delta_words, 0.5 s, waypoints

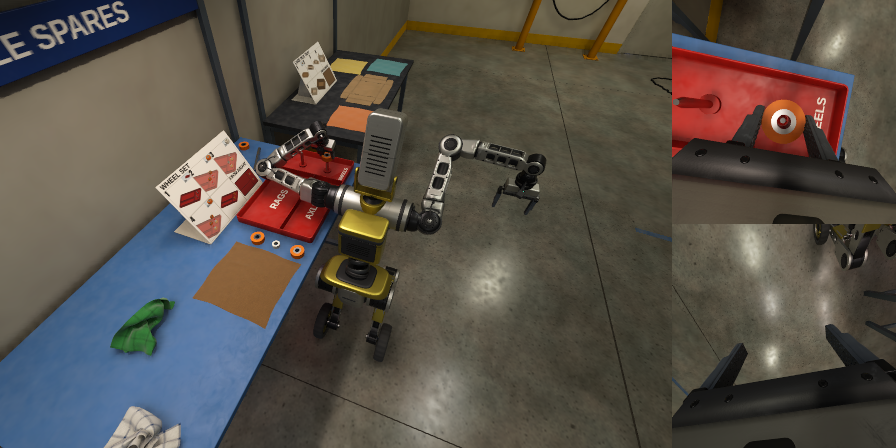R 695 863 880, 0 100 0, -93 0 36, 110. L -44 903 1291, 16 90 40, 93 0 -38, 54. Base. Camera 1005, 0 74 68, 100 0 0

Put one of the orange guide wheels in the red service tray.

R right 0 L down 13 cw 1 close 8 B500500500
